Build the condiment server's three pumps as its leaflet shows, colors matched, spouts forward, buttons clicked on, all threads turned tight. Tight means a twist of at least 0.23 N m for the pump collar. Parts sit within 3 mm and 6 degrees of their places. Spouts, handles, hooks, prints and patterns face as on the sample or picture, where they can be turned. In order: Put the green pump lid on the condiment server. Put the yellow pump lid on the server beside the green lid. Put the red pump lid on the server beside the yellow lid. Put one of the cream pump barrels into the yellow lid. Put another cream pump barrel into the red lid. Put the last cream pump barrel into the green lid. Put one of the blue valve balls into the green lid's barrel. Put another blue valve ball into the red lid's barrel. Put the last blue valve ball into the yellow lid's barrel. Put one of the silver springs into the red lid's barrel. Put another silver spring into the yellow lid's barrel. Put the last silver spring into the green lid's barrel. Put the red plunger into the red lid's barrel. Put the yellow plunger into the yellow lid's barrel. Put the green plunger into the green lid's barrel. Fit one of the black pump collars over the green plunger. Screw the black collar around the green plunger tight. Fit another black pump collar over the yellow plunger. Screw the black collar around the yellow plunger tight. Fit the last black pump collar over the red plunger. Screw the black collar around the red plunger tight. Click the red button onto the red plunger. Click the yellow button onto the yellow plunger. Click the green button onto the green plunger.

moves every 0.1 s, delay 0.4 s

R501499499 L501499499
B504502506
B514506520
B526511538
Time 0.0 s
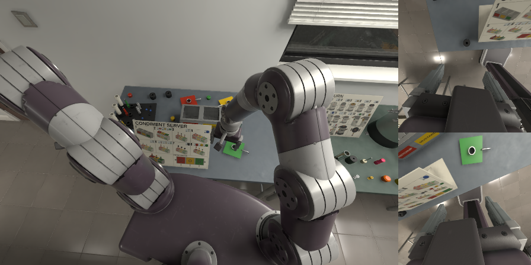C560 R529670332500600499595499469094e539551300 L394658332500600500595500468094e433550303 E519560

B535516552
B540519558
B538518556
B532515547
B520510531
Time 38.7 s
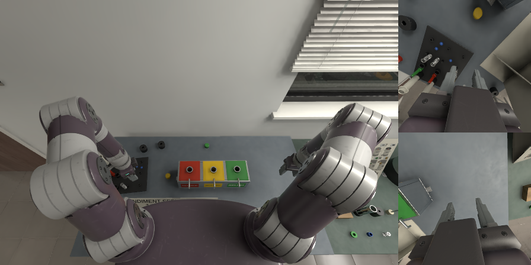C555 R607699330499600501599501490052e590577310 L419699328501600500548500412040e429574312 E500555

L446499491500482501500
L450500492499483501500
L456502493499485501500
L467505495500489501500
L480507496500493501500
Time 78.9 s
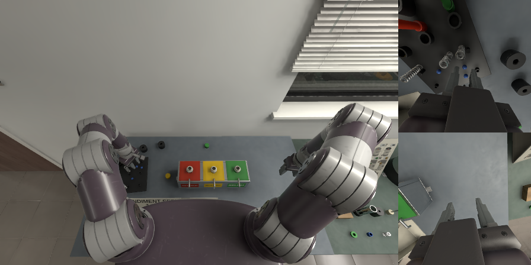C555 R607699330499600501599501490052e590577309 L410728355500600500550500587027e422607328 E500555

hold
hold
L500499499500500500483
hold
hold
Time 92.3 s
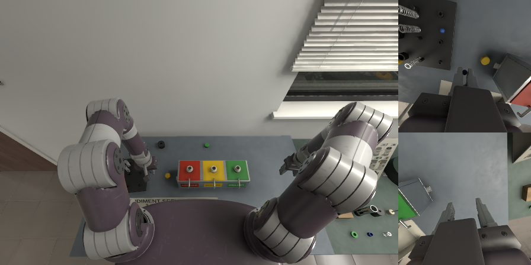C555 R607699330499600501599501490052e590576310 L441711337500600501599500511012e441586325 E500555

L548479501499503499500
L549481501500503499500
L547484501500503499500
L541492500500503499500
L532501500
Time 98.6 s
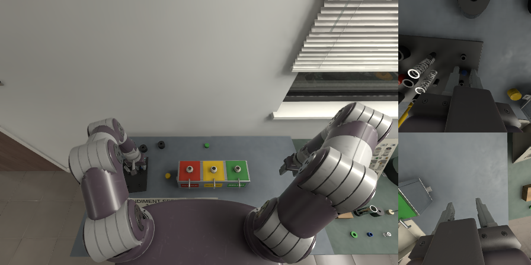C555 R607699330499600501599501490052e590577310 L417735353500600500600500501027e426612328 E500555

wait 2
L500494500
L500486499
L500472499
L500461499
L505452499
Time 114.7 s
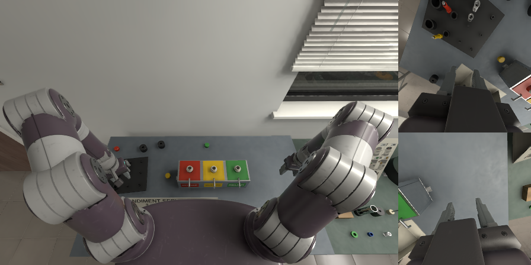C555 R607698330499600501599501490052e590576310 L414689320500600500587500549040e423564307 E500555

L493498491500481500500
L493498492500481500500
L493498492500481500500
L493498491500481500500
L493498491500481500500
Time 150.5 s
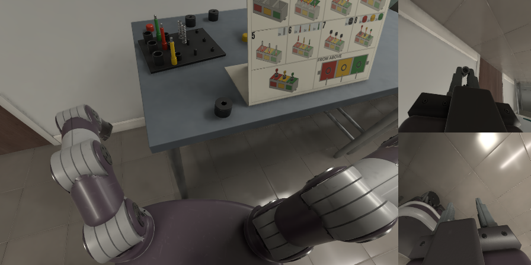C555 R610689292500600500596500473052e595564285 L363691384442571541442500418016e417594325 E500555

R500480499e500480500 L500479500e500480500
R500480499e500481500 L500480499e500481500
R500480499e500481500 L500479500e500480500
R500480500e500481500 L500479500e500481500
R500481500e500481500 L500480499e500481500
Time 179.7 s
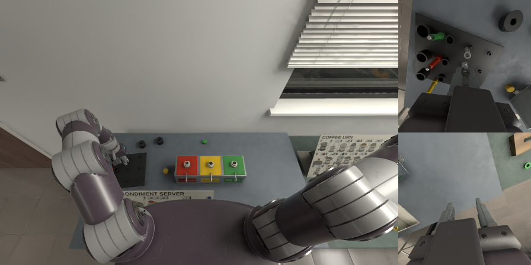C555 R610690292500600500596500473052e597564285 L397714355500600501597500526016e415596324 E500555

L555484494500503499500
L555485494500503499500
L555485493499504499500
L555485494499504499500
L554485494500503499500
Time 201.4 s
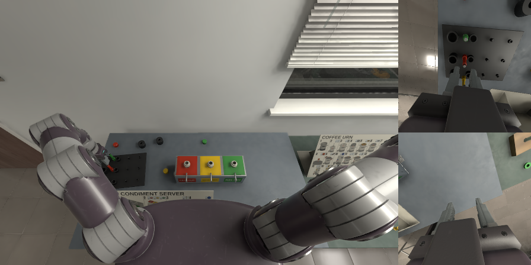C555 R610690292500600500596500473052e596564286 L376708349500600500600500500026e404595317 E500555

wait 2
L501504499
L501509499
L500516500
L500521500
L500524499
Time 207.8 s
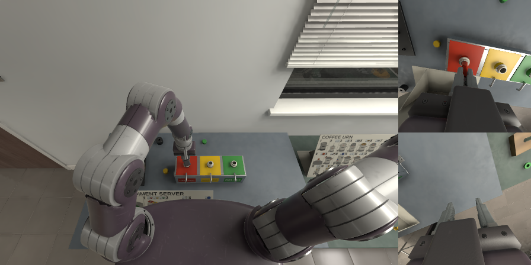C555 R610690292500600500596500473052e596564285 L485690345500600500600500500010e475569318 E500555

L499505499
L499505499
L499505499
L499505499
L499505499
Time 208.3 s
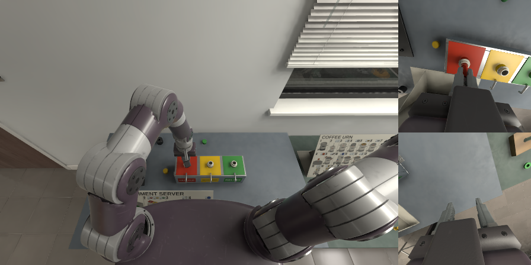C555 R610690292500600500596500473052e596564285 L485693345500600500600500500010e475572320 E500555

L499505499
L499505499
L499505499
L499505499
L499508499
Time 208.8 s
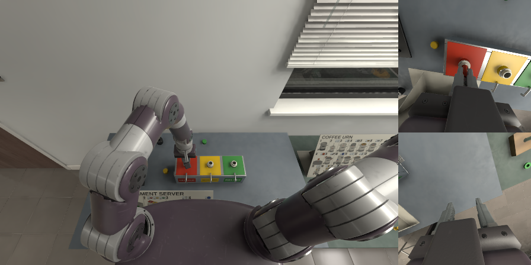C555 R610690292500600500596500473052e596564285 L485696345500600500600500500010e475574321 E500555

L499500500
hold
L499500500
hold
hold
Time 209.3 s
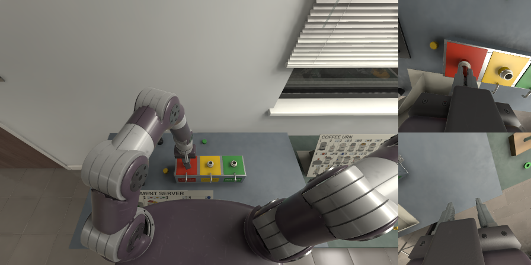C555 R610690292500600500596500473052e596564286 L485698346500600500600500500010e476576322 E500555

hold
hold
L499500498
L498500498500500500515
hold
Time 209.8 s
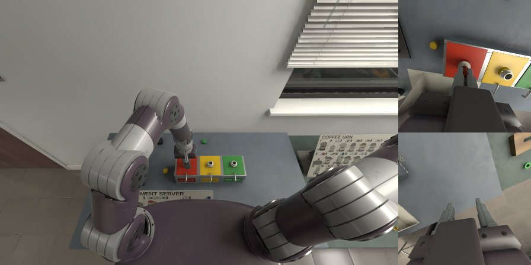C555 R610690292500600500596500473052e596564286 L485698346500600500600500500010e476575322 E500555

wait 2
L499498499
L499493499
L499486499
L499475499
L498466499
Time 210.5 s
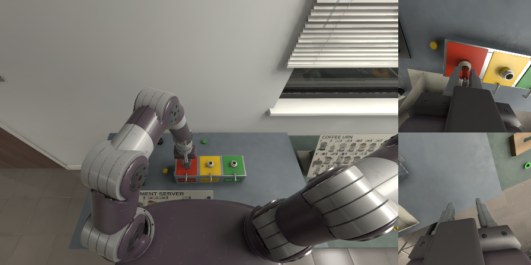C555 R610690292500600500596500473052e596564285 L485698345500600500600500500025e476575321 E500555

L490468497
L480476495
L465489493
L453499491
L447507489
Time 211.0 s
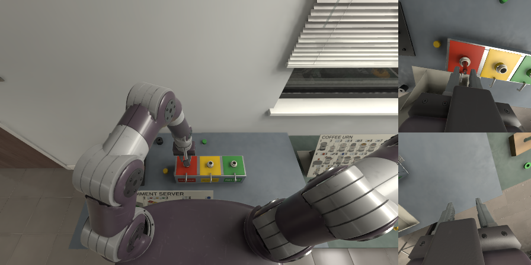C555 R610690292500600500596500473052e596564285 L485688345500600501600500500025e474567317 E500555

L446511489
L446513489
L446513488
L446513488
L446513488
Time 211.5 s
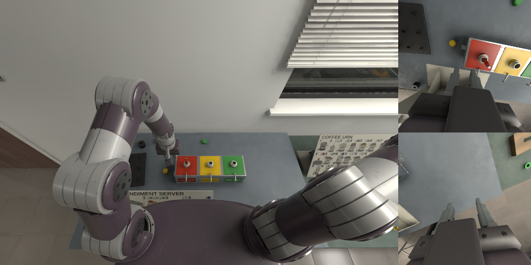C555 R610690292500600500596500473052e596564286 L466683342501600500600499500025e461561315 E500555

L446513489
L447513489
L446514489
L446513489
L446513489
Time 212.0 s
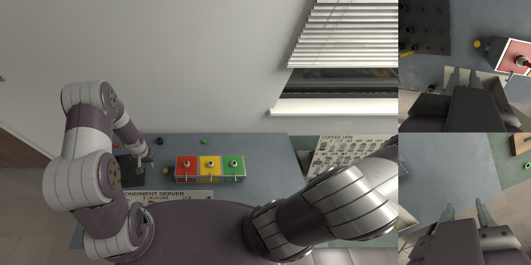C555 R610690292500600500596501473052e596564285 L438690336501600500600499500025e441566316 E500555

L445513489
L446514489
L447514489
L452514490
L459514492
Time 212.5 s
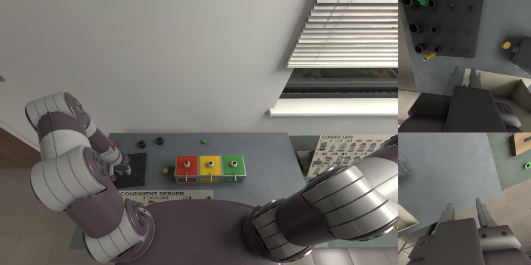C555 R610690292500600500596500473052e596564285 L410697331501600500600499500025e420573313 E500555

L473513494
L485510497
L494506498
hold
hold
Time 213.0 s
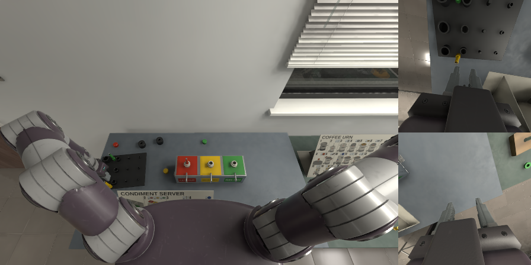C555 R610690292500600500596500473052e597564286 L384705326501600500600499500025e404583307 E500555

hold
L500504499
L500509499
L500516499
L500522499
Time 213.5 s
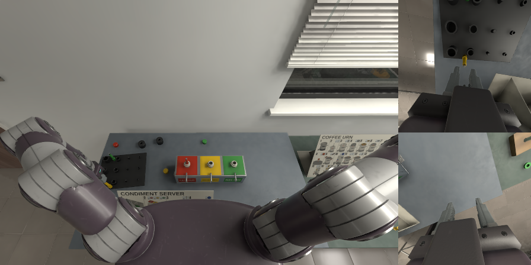C555 R610690292500600500596500473052e596564286 L380708325500600500600500500025e401587306 E500555

L500525499
L500523500
L500517500
L500511499
L500505499
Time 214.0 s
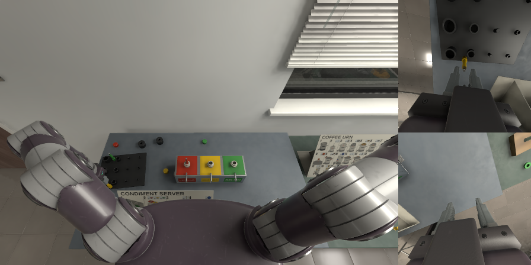C555 R610690292500600500596500473052e596564286 L380715325500600500600500500025e400593308 E500555

hold
hold
L500499500500500500482
hold
hold
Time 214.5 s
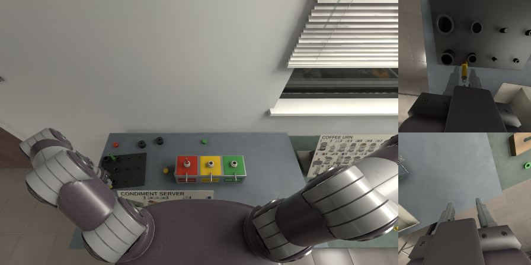C555 R610690292500600500596500473052e597564286 L380723325500600500600500500025e399601308 E500555

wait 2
L501499499500500500497
L501499499500500500497
L500499499500500500497
L500499499500500500497
L500498499500500500497
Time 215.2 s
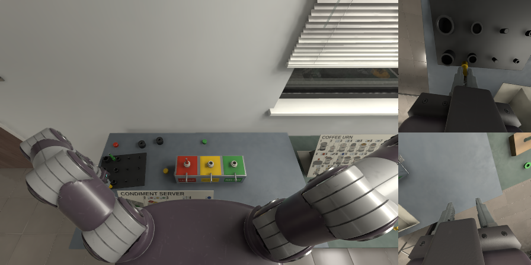C555 R610690292500600500596500473052e596564286 L380723325500600500600500500010e399601309 E500555

L500494500500500500497
L500488500500500500497
L502480500500500500497
L506475501500500500497
L518476506500500500497
L532480511500500499497
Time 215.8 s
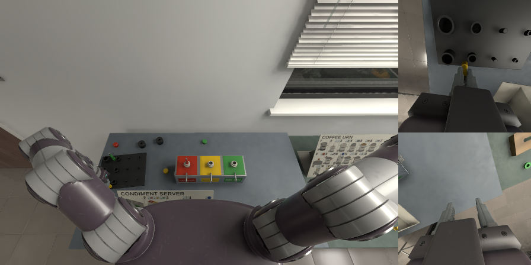C555 R610690292500600500596500473052e597564286 L380722325500600500600500500010e399600308 E500555

L542484516500500499497
L548486518500500500497
L550487518500500500497
L550487519500500499497
L550487519500500499497
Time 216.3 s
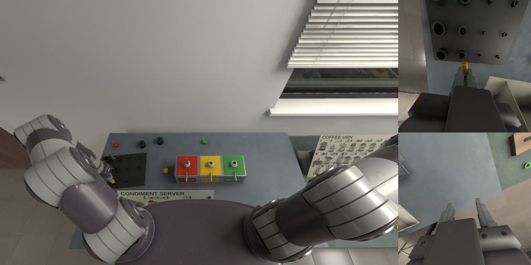C555 R610690292500600500596500473052e597564286 L389710329500600500600500500010e405588310 E500555

L550487519500500499497
L550488518500500499497
L550488519501500499497
L550487519501500499497
L550487519500500499497
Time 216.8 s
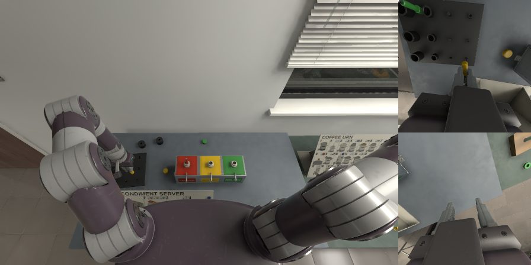C555 R610690292500600500596500473052e596564286 L415703339499600500600501501010e423580319 E500555

L551487518500500499497
L551488516500500499497
L552487514500500499497
L552487511500500499497
L552487508500500499497
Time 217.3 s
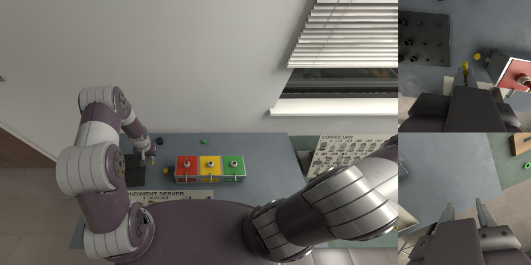C555 R610690292500600500596500473052e596564285 L442697349499600500600501501010e443575324 E500555

L553488505500500499497
L553487501501500499497
L553488496500500499497
L553488490500500499497
L552488486500500499497
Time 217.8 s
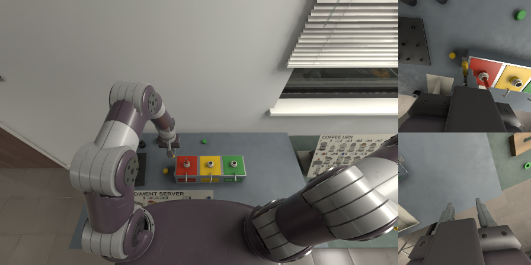C555 R610690292500600500596500473052e596564285 L470690355499600500600501500010e462571324 E500555

L551489482500500499497
L549492482500500499497
L543500484500500499497
L534508487500500499497
L520513491499500499497
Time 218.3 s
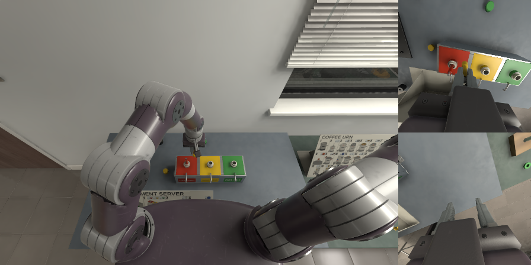C555 R610690292500600500596500473052e596564285 L498684351499600500600501500010e479569318 E500555

L509512496500500499497
L502508498500500499497
L500502499500500499497
L499500499500500499497
L499499499500500499497
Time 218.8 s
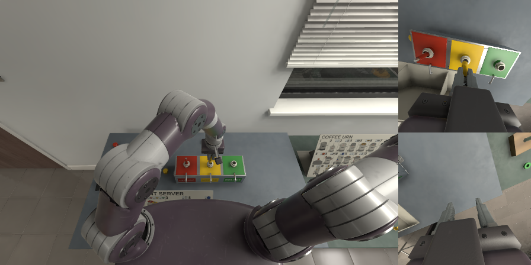C555 R609690292500600500596500473052e595564286 L515687345499600500600501501010e491571313 E500555

L499499499500500500497
L499499499500500500497
L499499499500500500497
L499499499500500500497
L499500499500500500497
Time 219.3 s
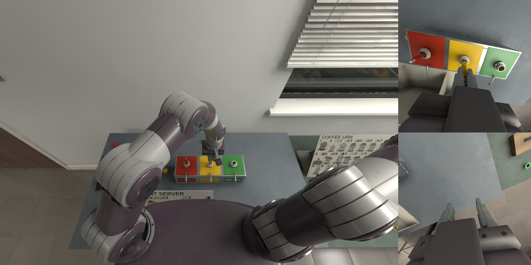C555 R609690292500600500596500473052e596564286 L516688345500600500600500500010e492573314 E500555

L499502499500500500497
L498504500500500500497
L498505500500500500497
L499505499500500500497
L499505498501500500497
L499506498
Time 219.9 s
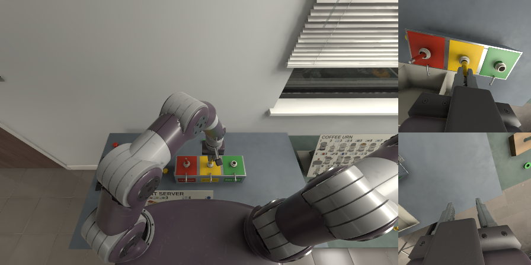C555 R609690292500600500596500473052e596564286 L516689345500600500600500500010e492573314 E500555

L499507499
L499505500
L499504500
L499504499
L499505499
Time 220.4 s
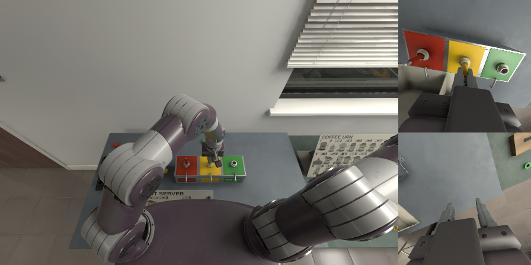C555 R609690292500600500596500473052e596564286 L516692345499600500600501501010e493576315 E500555

L499505499
L499505499
L499505499500500499497
L499505499500500499497
L499505499500500500497
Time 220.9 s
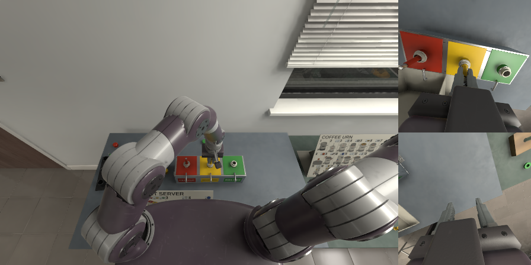C555 R609690292500600500596500473052e596564286 L516695345499600500600501500010e494578316 E500555

L499505499500500500497
L499507499
L499509499
L499500500
hold
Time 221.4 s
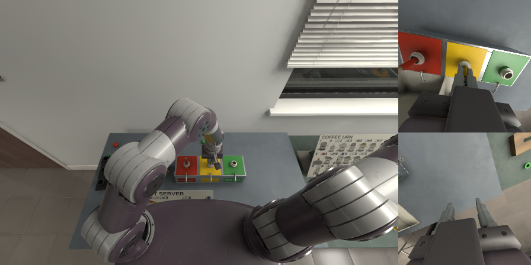C555 R609690292500600500596500473052e596564286 L516698345500600500600500500010e494580317 E500555

hold
hold
hold
hold
L499500499500500500515
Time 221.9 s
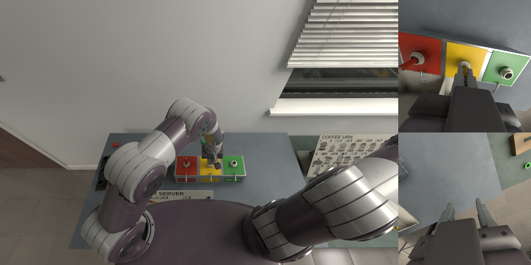C555 R609690292500600500596500473052e596564285 L516697345500600500600500500010e494580317 E500555

hold
hold
hold
hold
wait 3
L499496499
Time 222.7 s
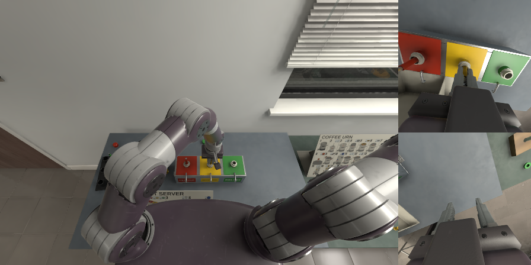C555 R609690292500600500596500473052e596564286 L516698345500600500600500500010e494580317 E500555

L499491499
L499482499
L499469499
L496460500
L488460500
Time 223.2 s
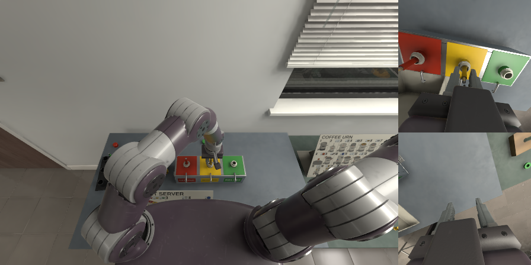C555 R609690292500600500596500473052e596564285 L516697345500600500600500500025e494580317 E500555

L476468502
L461481504
L451495506
L446505507
L445510507
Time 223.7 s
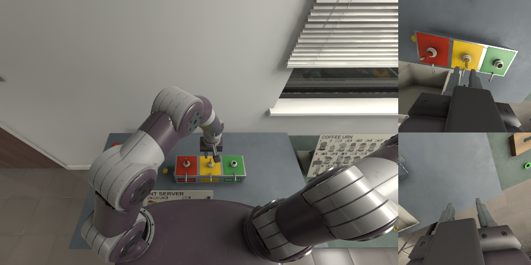C555 R609690292500600500596501473052e595564286 L513680346500600501600500500025e489568312 E500555

L444512506
L444512506
L444512506
L444512506
L444512507
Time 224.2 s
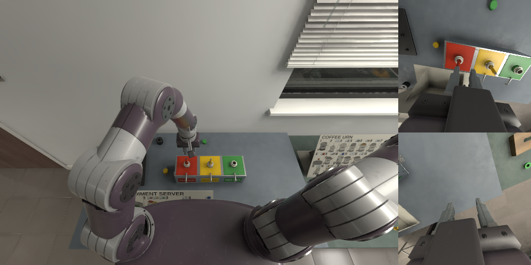C555 R610690292500600500596500473052e596564285 L487680349501600500600499500025e475563315 E500555

L444512507
L444512507
L444512507
L443512507
L443512507
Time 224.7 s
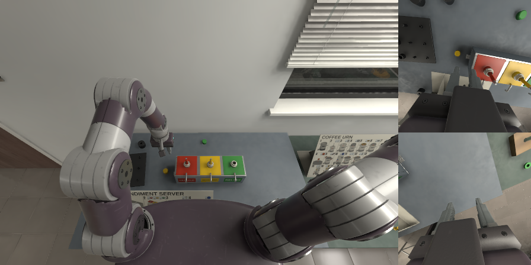C555 R610690292500600500596501473052e596564285 L458686353501600500600499500025e458566321 E500555

L444512507
L445512507
L444512507
L445512507
L444512507
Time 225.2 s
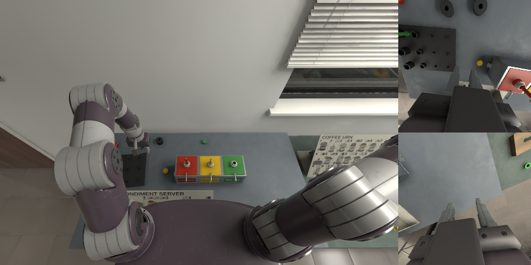C555 R610690292500600500596500473052e596564285 L429693358501600500600499500025e439574324 E500555

L444512507
L445513507
L447513507
L452514506
L461514504
